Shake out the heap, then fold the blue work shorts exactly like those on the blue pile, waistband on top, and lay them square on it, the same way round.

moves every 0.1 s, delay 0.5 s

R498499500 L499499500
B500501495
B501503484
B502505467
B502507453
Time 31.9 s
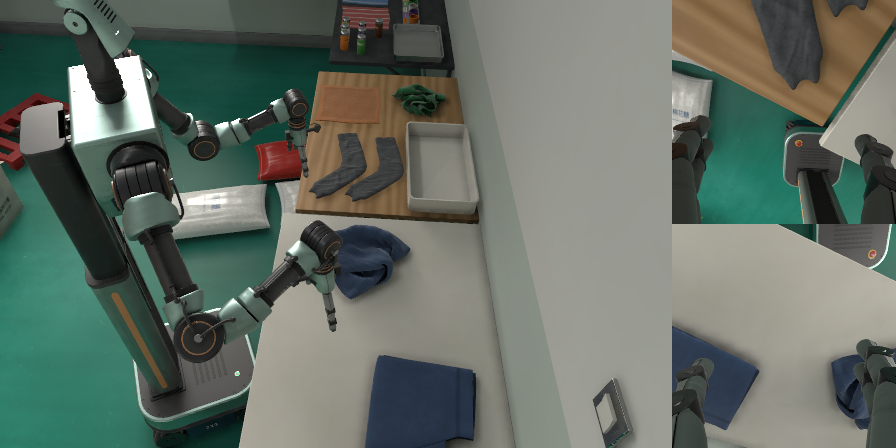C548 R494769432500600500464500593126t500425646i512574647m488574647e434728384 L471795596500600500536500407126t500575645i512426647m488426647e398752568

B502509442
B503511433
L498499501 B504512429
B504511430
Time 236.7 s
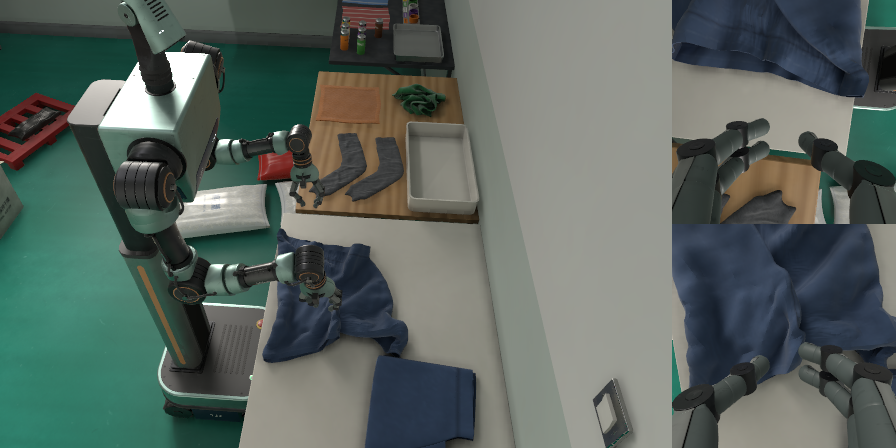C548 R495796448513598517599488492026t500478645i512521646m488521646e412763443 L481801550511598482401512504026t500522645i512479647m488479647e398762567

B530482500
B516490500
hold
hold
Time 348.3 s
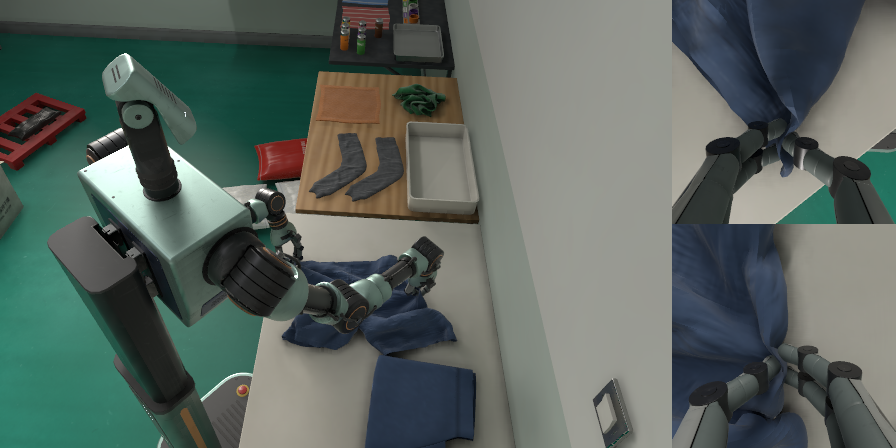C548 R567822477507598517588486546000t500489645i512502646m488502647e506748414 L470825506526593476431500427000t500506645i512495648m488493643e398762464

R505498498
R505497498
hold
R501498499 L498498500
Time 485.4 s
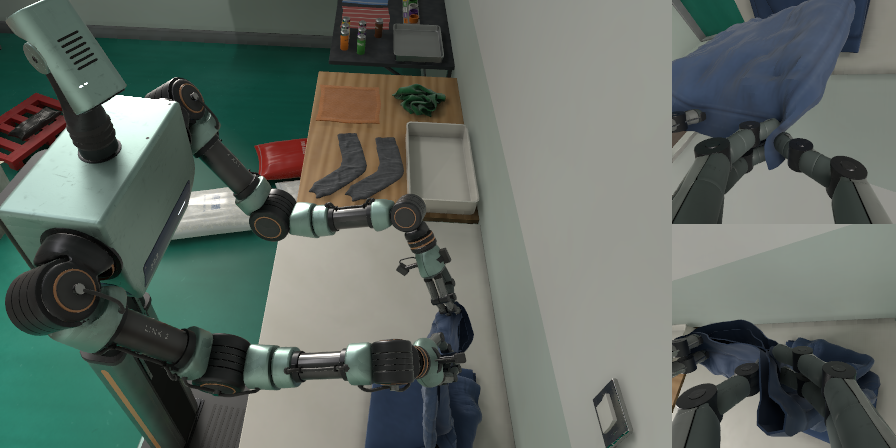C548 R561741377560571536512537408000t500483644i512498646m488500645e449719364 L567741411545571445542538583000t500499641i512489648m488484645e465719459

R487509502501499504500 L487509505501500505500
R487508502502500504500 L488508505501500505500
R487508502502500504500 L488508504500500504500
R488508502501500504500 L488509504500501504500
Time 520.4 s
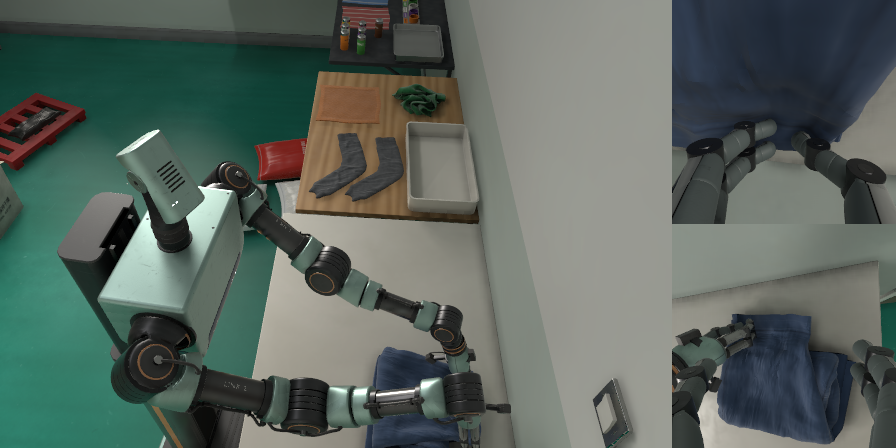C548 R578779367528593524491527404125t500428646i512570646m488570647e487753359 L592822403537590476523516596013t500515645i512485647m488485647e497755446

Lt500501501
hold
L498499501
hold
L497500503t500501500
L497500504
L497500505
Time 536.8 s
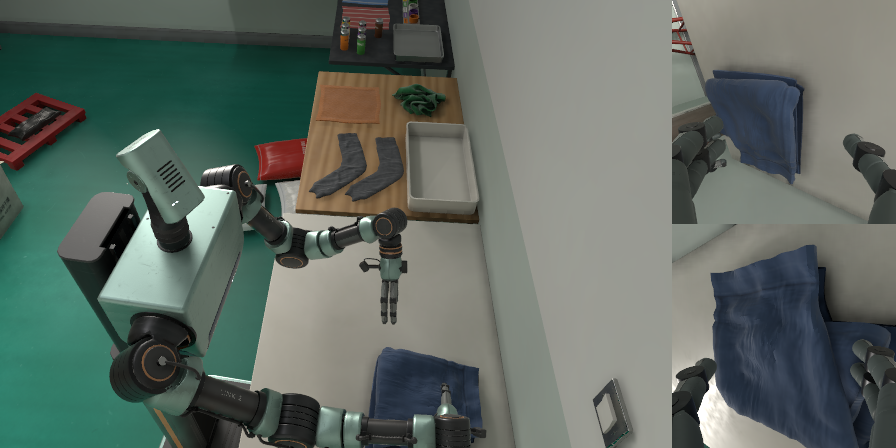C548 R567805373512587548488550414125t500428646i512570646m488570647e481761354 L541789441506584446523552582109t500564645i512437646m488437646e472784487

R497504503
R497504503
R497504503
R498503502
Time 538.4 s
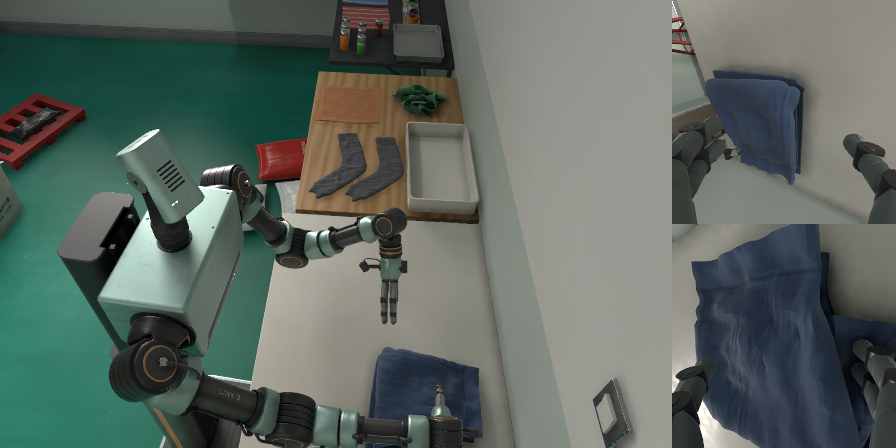C548 R566813376513587548489549414125t500428646i512570646m488571646e479764356 L541789441506584446523552582109t500564645i512437646m488437646e472784487

R498500497m500499500
R498500496
R498500496
R499500496i500501500
R499500496
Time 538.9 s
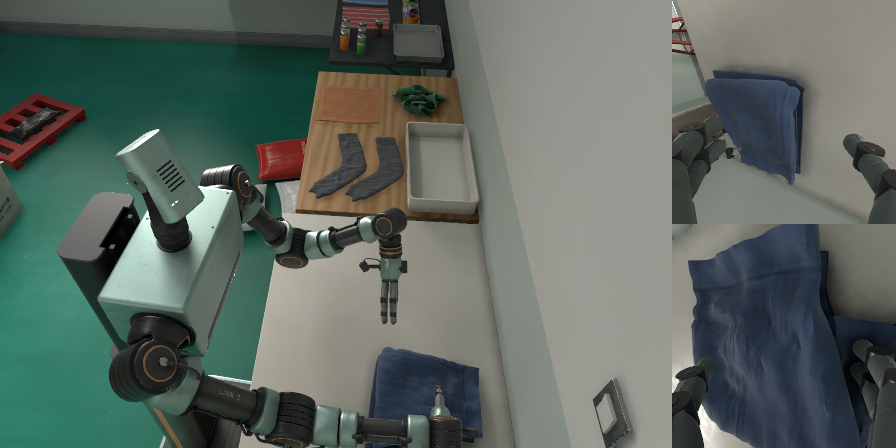C548 R566814376513587548489549414125t500428645i512570646m488571647e479764356 L541789441506584446523552582109t500564645i512437646m488437646e472784487

R499500495m500502499
R498500495
R498500495i500502500m500503499
R498500495m500504499
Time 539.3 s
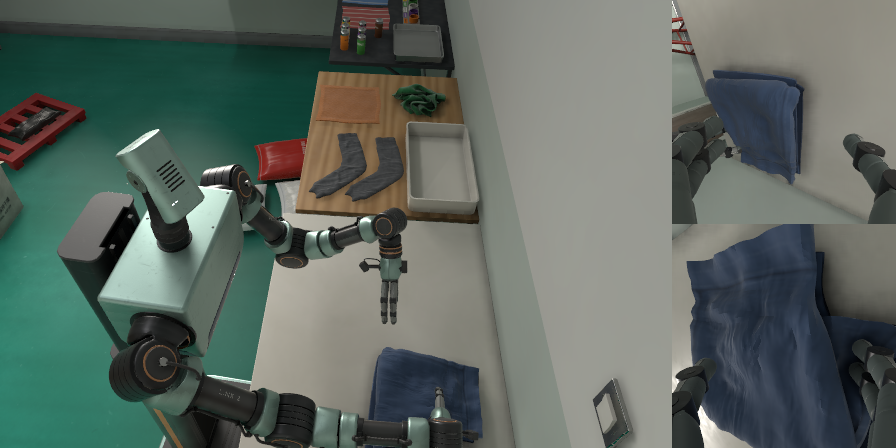C548 R566814375513587548489549414124t500428645i512570647m488569647e479764355 L541789441506584446523552582109t500564645i512437646m488437646e472784487

R499500495
R499500496m500505499
R499500497
Rm500505498
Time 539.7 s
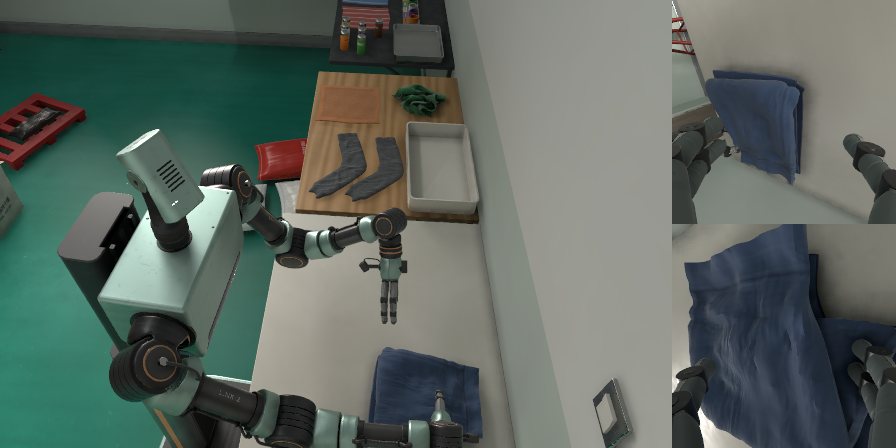C548 R566815373513587548489549414124t500428646i512570647m488568647e479764354 L541789441506584446523552582109t500564645i512437646m488437646e472784487

R498500498
Ri500501499m500505498
hold
R499494498m500505498
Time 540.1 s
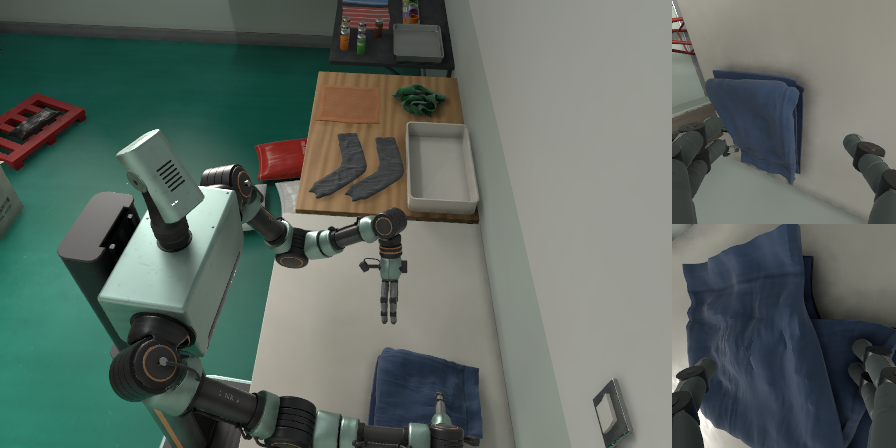C548 R566815372513587548489550414124t500428646i512570647m488569647e479764353 L541789441506584446523552582109t500564645i512437646m488437646e472784487

R499487498i500502499
R499480499
R498478500i500499500
R499476500i500499500m500498501
R499475500499501499500m500497501
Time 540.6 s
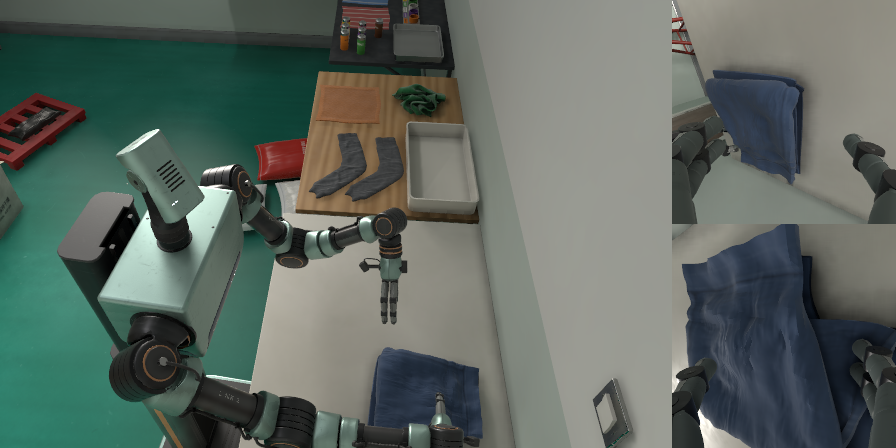C548 R566815372513587548489550414125t500428646i512570647m488570647e479764353 L541789441506584446523552582109t500564645i512437646m488437646e472784487

R501474497498501499500
R502474494497500498500m500498501
R504475490496500498500
R505477487496501498500
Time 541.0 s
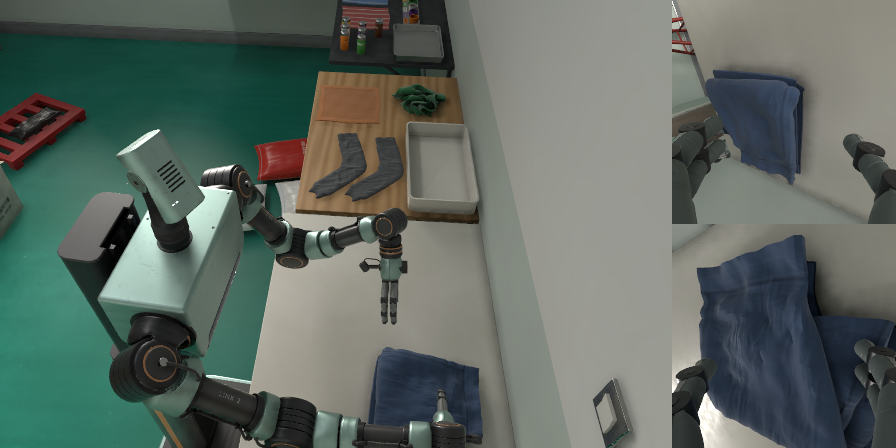C548 R566808371513587548489550414126t500428646i512571646m488574645e479764353 L541789441506584446523552582109t500564645i512437646m488437646e472784487

R506479485497501498500
R506481484497500498500
R506484485497500498500
R506485486497500498500
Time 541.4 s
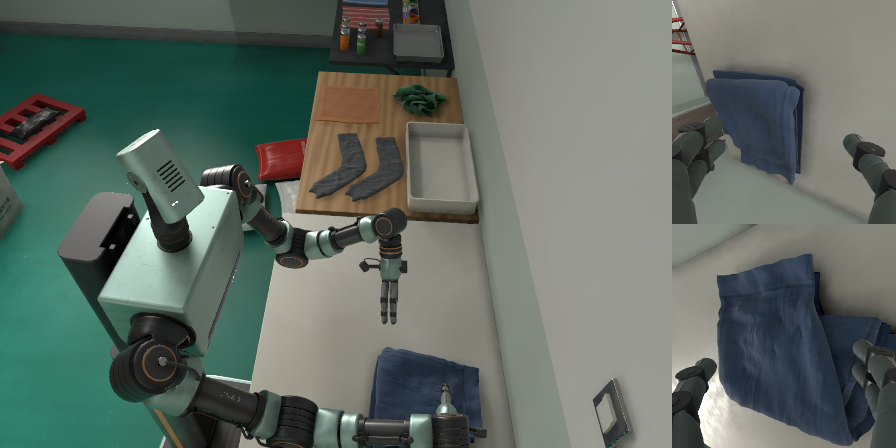C548 R566797370515588546489547413126t500428645i512570646m488571646e480762353 L541789441506584446523552582109t500564645i512437646m488437646e472784487

R503490490
R500495495
hold
hold
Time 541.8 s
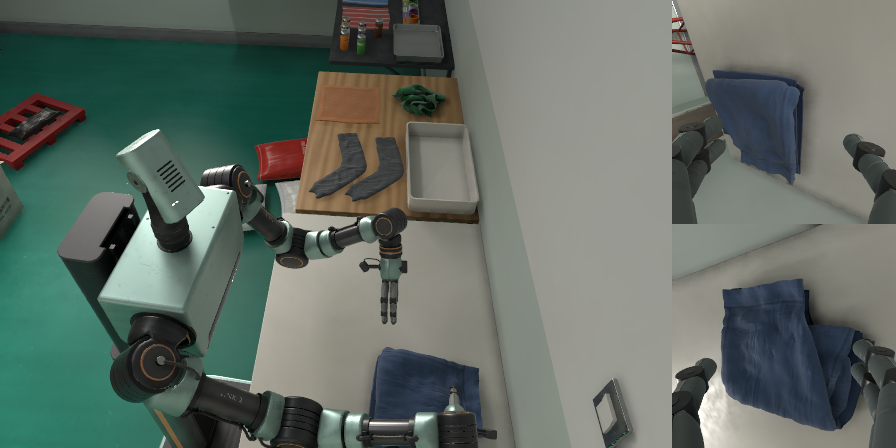C548 R569789364518590541490543410125t500428646i512570646m488571647e483758350 L541789441506584446523552582109t500564645i512437646m488437646e472784487

hold
B495499500
B483497500
B467495500
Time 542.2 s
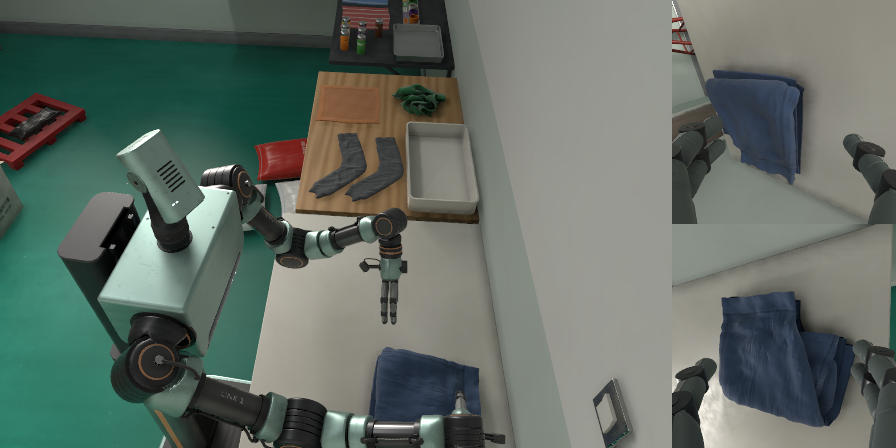C548 R571785359519590539490541409125t500428646i512570646m488571647e485755348 L541789441506584446523552582109t500564645i512437646m488437646e472784487

B454493500
B446492500
B443491500
B446491500
B454493500
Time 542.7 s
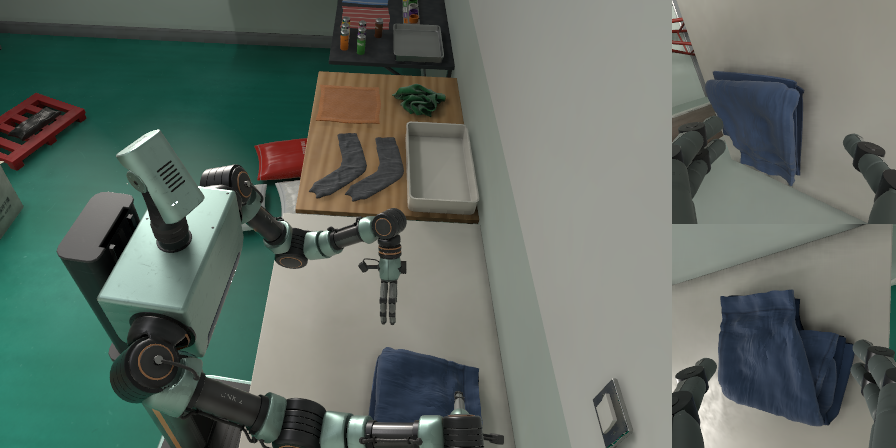C548 R570786359519590539490541409125t500428646i512570646m488571647e482755348 L539790441506584446523552582109t500564645i512437646m488437646e469784487

B466495499
B481497499
hold
hold
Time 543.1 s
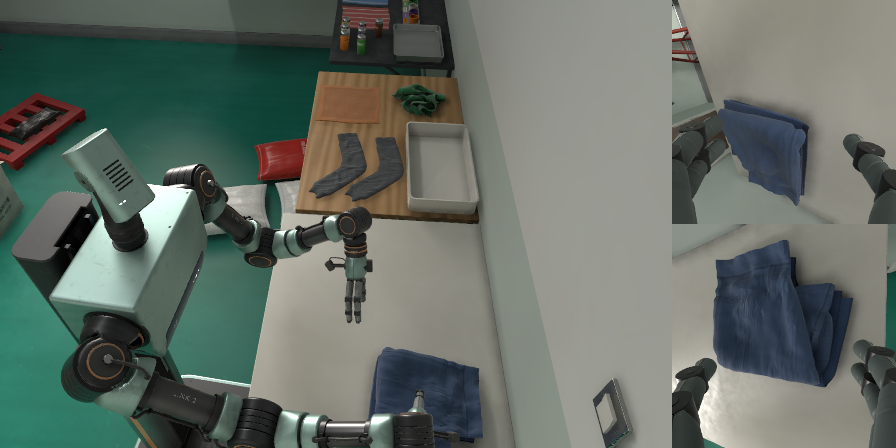C548 R546784360519590539491541409125t500428646i512570646m488571647e459755349 L515789441506584446523552582109t500564645i512437646m488437646e447784488

hold
hold
hold
hold
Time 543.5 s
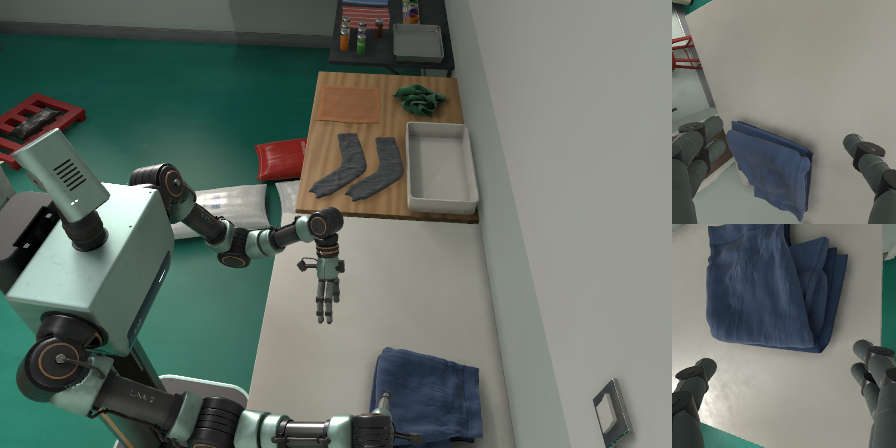C548 R530784359519590539490541409125t500428646i512570646m488571647e444755348 L499789441506584446523552582109t500564645i512437646m488437646e432784487

hold
R501500500
hold
hold
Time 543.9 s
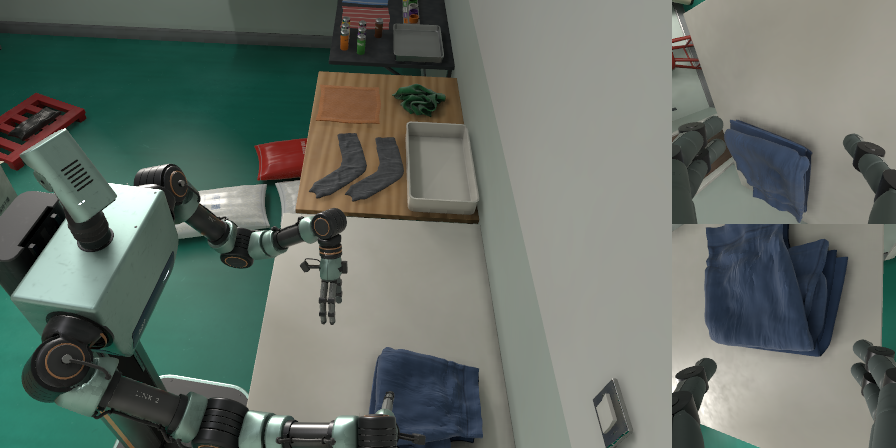C548 R532785359519590539490541409125t500428646i512570646m488571647e444755348 L502790441506584446523552582109t500564645i512437646m488437646e432784487

R498499502499500500500t500508500i500492500m500492500 L504499497501500500500t500491500i500508500m500508500
R498500504498500500500t500512500i500487500m500488500 L509499494503500500500t500487500i500513500m500512500
R499502505498500500500t500511500i500488500m500488500 L512499492503499500500t500488500i500512500m500512500
R500502505498500501500t500508500i500488500m500489500 L513499491503499499500t500493500i500512500m500512500
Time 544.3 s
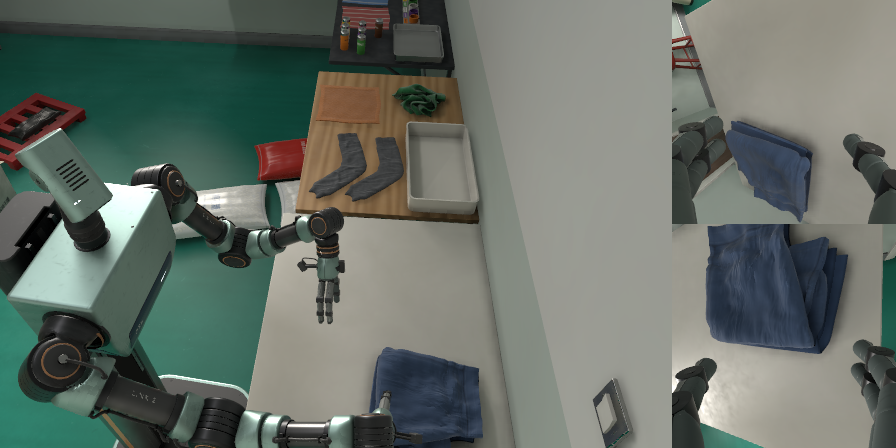C548 R531785359519590539490541409125t500428646i512570646m488571647e444755348 L500789441506584446523552582109t500564645i512437646m488437646e432784487

R500502505497501501500t500505500i500488500m500488500 L513500491504499499500t500496500i500513500m500513500
R499502506t500505500i500488500m500488500 L513500491504500500500t500497500i500512500m500512500
R499503506497500500500t500506500i500488500m500489500 L514500490504500500500t500494500i500512500m500512500
R499504506497500501500t500507500i500488500m500488500 L514501490504499499500t500492500i500512500m500512500
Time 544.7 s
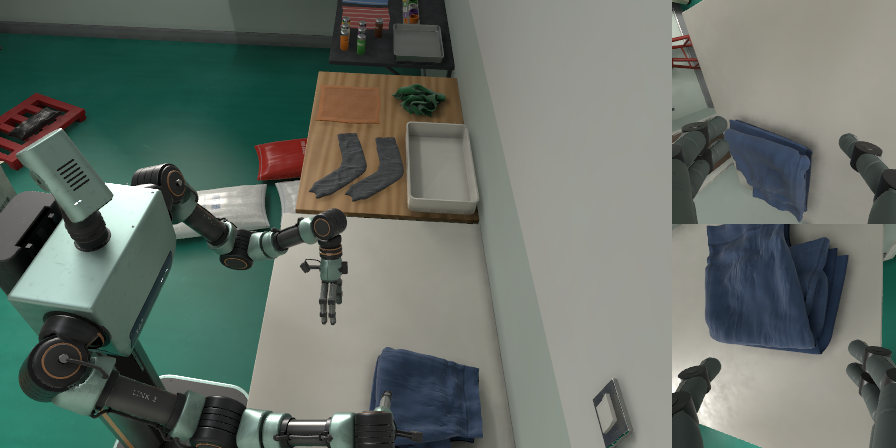C548 R531785360519591537490539409112t500435646i512563647m488564647e444755349 L503790440506585447523550583096t500557645i512443646m488443646e434783484

R500505506497500501500t500508500i500488500m500488500 L515502489505499499500t500491500i500505500m500505500
R500505506497500501500t500509500i500488500m500488500 L515502489505499499500t500491500i500505500m500505500
R499505507496501501500t500509500i500495500m500490500 L515503488505499500500t500488500i500503500m500503500
R499506508496501500500t500509500i500495500m500495500 L515504488505499500500t500497500i500504500m500504500
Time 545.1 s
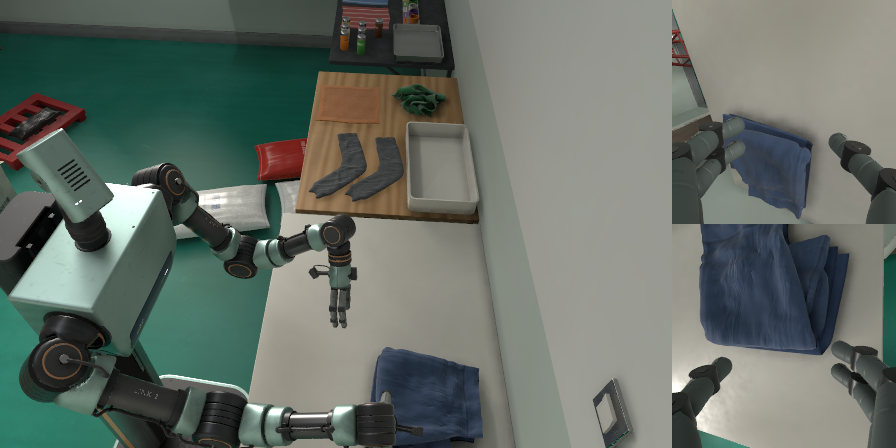C548 R531786362518592534489536407089t500443646i512549646m488550647e445755352 L509790436506587452522546586075t500550645i512458646m488458646e438781476

R499507508496500500500t500509500i500497500m500496500 L515503488505499499500t500487498i500513498m500513498
R499508507497500501500t500511500 L515504488505499499500t500499500i500501500m500501500
R499508507497500501500t500503499i500496499m500495499 L515505487505499499500t500487497i500508498m500508498
R500508507496501501500t500513497i500488498m500488498 L514505487505499499500t500501501i500495501m500495501
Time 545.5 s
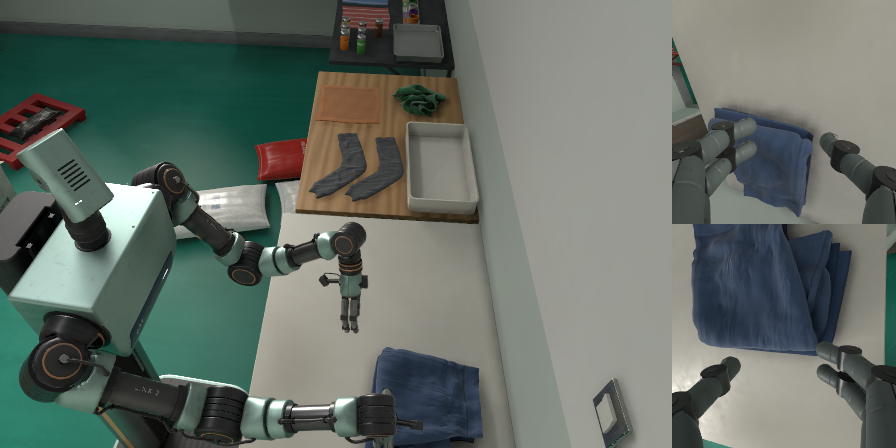C548 R532789365517594530489532406067t500452646i512536647m488537647e445755355 L516791431507590458522540589056t500541645i512467646m488467646e443777467

R500508507496501501500t500503499i500499500m500499500 L512505487506499499500
R499509508496500500500t500513498i500493499m500494499 L512506487506499499500i500494501
R499509506496500500500t500498501i500506501m500506501 L511507488505499499500
R499510506496501501500 L510508488505499499500
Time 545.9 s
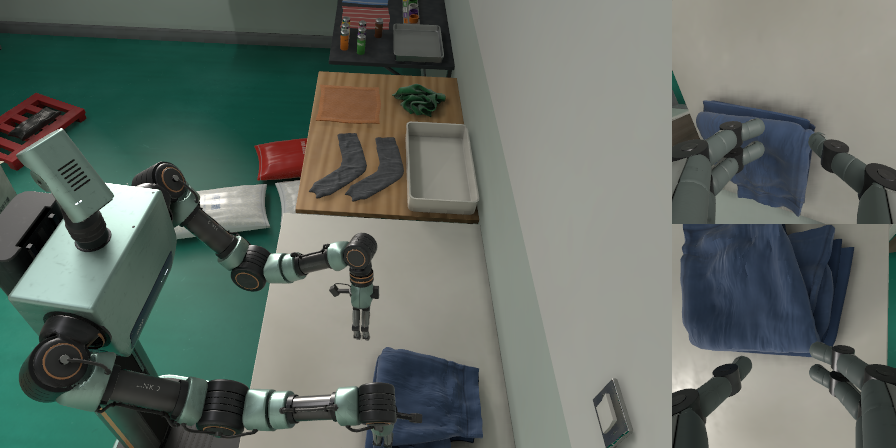C548 R532792368516596525488527404051t500463646i512531647m488531647e445755359 L523794426508593465521533592037t500530645i512475646m488475646e447772460

R499510507496501501500 L509509489505499499500m500499500
R499510506497500500500 L508510490505499499500
R499510505497500500500 L508510490504499499500
R499510505497500500500 L507510490504499499500
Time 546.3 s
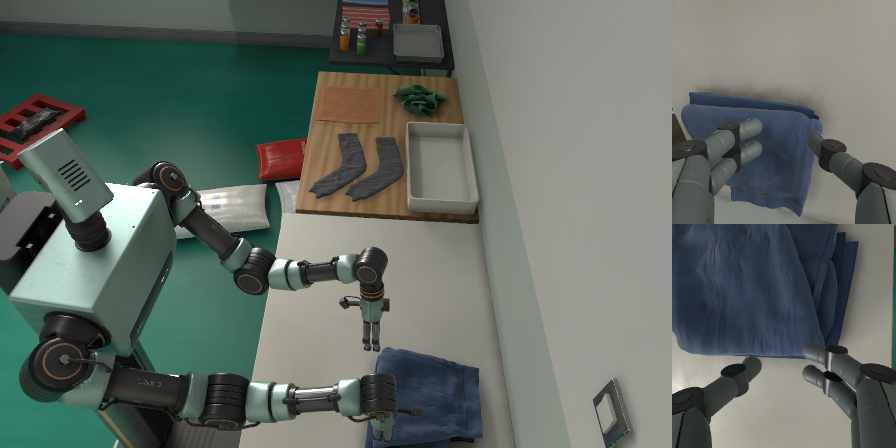C548 R532797371515597519487521403037t500472644i512525646m488525646e445755363 L529797421509596473520525595041t500530645i512471646m488471647e451767454

R499510505497501501500 L506510490504499499500
R498510505497501501500 L505511491504500500500
R499508504497500500500 L505510492504500500500
R499508505498500500500 L504508493503500499500
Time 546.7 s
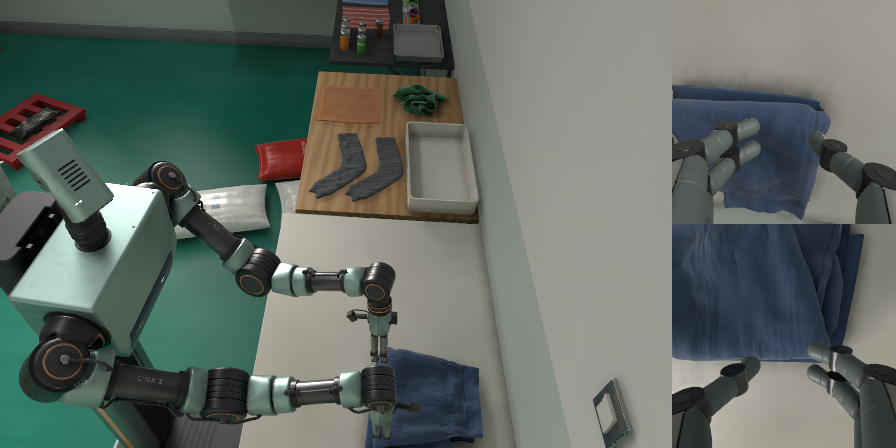C548 R533801373514598513486515402043t500469645i512530646m488529647e445755366 L534801416510598480519518597043t500531646i512470646m488470647e453762449

R499504503 L501505496
R498501501 L499501499
L498499500500499500500
hold
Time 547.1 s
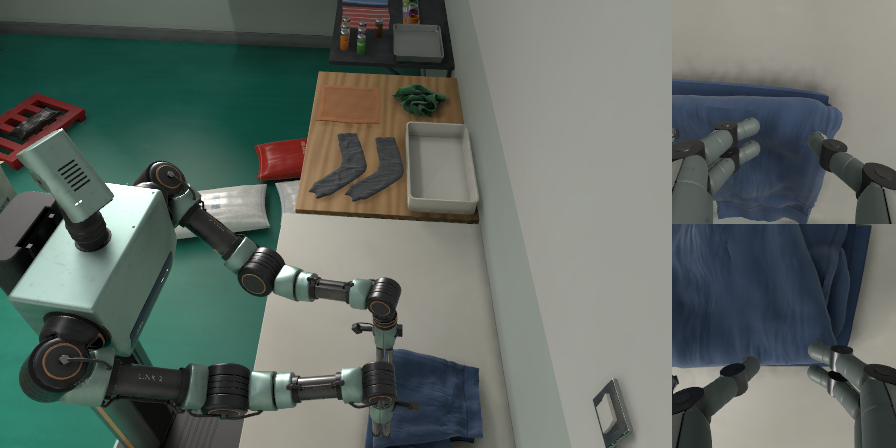C548 R533806375513599509485511402043t500469645i512530646m488529647e445754368 L537806412510599486518512598043t500531646i512470646m488470647e456757446

hold
hold
hold
hold
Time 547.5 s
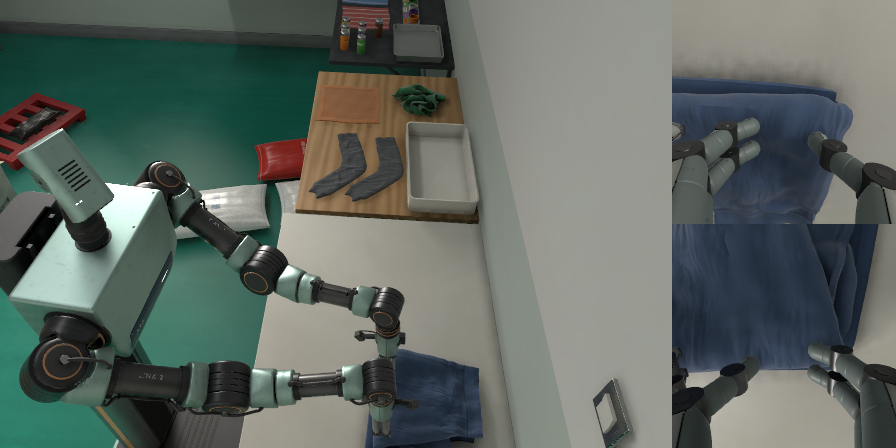C548 R533809376513599507485509402043t500469645i512530646m488529647e445753369 L539809410511599489518509598043t500531646i512470646m488470647e457754445

R498498499
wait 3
R499501500 L499500501
R499503500499500500500 L499502501
R498504500 L498504500
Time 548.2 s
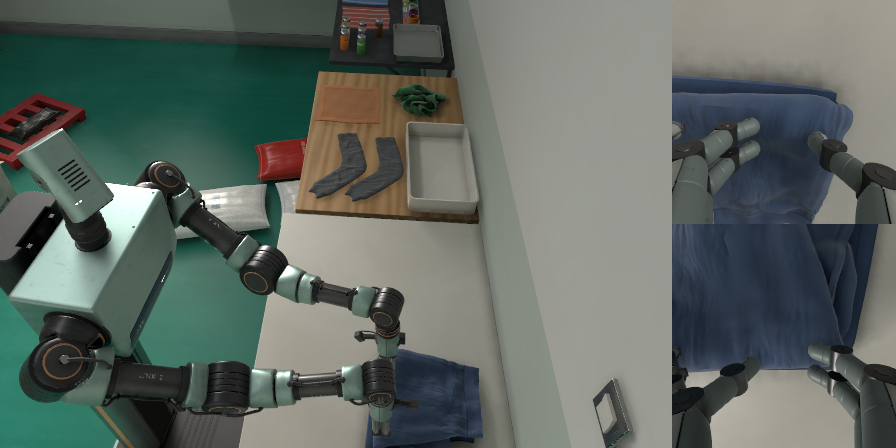C548 R533809376513599507485509402043t500469645i512530646m488529647e445754368 L538809410511599489517509598043t500531646i512470646m488470647e457754445

R498503501 L498504500
R498504501 L498505500
R498504500 L498504501
R498504500 L498504501
R498505500 L498504501
